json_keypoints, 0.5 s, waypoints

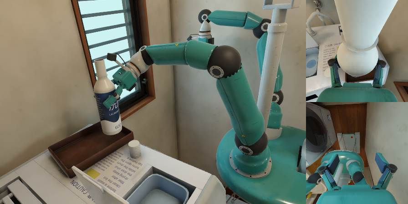R 415 -197 141, 0 0 -100, 0 -100 0, 96. L 488 483 179, 25 84 -47, 96 -29 0, 69. Camera -40 851 457, 57 -69 -44, -80 -60 -10
{"right": {"points": [414.9, -197.0, 260.7, 414.8, -139.0, 140.7, 414.8, -255.0, 140.7]}, "left": {"points": [457.0, 381.5, 236.3, 530.3, 469.8, 179.6, 444.9, 495.5, 179.4]}}

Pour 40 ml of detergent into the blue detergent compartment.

{"right": {"points": [414.8, -197.2, 260.7, 414.7, -139.1, 140.7, 414.7, -255.1, 140.7]}, "left": {"points": [456.9, 381.4, 237.1, 525.5, 471.0, 180.2, 449.2, 493.9, 180.0]}}
